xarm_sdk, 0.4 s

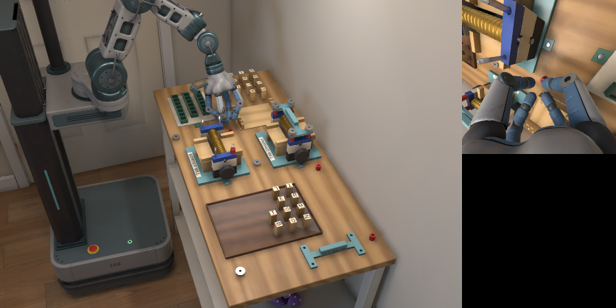R 489 -248 68, 15 -41 -90, 41 85 -32, 24, tips 0 -23 157, 20 0 156, 0 20 156, -20 0 156. Base. Camera 154 -1562 1141, 19 71 -68, 97 -25 0
arm.set_servo_cartesian([489.0, -248.2, 67.5, -160.7, 17.0, 159.9])
arm.set_gripper_position(128)
arm.move_thumb(0.0, -23.1, 157.0)
arm.move_index(20.3, 0.0, 156.3)
arm.move_middle(0.0, 20.0, 156.4)
arm.move_ring(-20.4, 0.0, 156.3)
base.move(0.0, 0.0, 0.0)

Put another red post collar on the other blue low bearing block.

arm.set_servo_cartesian([494.6, -256.6, 66.2, -171.6, 2.5, 153.7])
arm.set_gripper_position(135)
arm.move_thumb(0.0, -22.2, 157.1)
arm.move_index(22.5, 0.0, 157.5)
arm.move_middle(0.0, 22.2, 157.6)
arm.move_ring(-22.6, 0.0, 157.5)
